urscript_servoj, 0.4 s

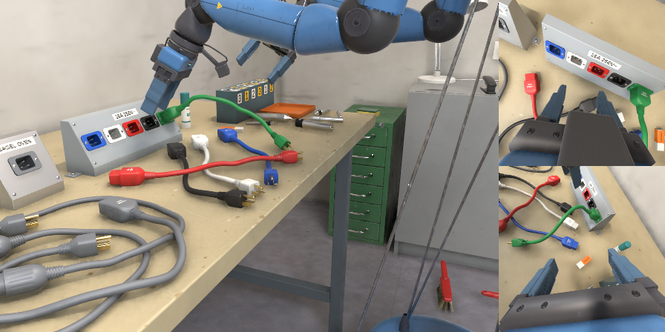R joints -4 6 99 39 -79 90, 546 -47 165, 34 64 -69, 92 -7 39, 94. L joints 0 9 94 -13 -76 22, 593 268 120, 45 22 -87, 39 -92 -3, 58. Torso joints 768. Camera -82 947 291, 52 -79 -31, -84 -55 -1
servoj([-0.0651, 0.1016, 1.7239, 0.6803, -1.3719, 1.5778]) # right
rq_move(0) # right
servoj([0.0052, 0.1604, 1.6326, -0.2293, -1.3204, 0.3905]) # left
rq_move(97) # left
set_torso([0.768])

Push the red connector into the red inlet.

servoj([-0.0656, 0.1019, 1.7229, 0.6795, -1.3710, 1.5779]) # right
servoj([0.1155, -0.0329, 1.6922, -0.3951, -1.0459, 0.5889]) # left
